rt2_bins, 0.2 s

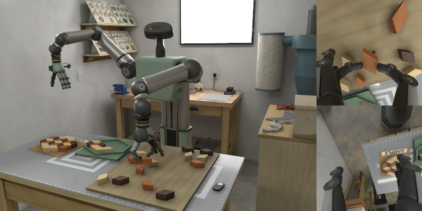R 445 -533 1273, 0 0 -100, 0 100 0, 126, tips 0 -75 145, 23 74 147, 0 74 147, -23 74 147. L 647 321 1048, 0 1 -100, 97 -25 0, 29, tips 0 26 129, 23 -85 142, 0 -21 131, -23 -85 142. Base. Camera 1565 1071 1570, -79 -57 -23, -58 81 -2

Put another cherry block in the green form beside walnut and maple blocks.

0 128 128 128 128 128 128 0 128 128 128 128 128 128 128 128 128 128 128 128 116 92 131 128 128 155 225 128 128 128 128 128 128 128 128 128 128 128 128 128 128 128
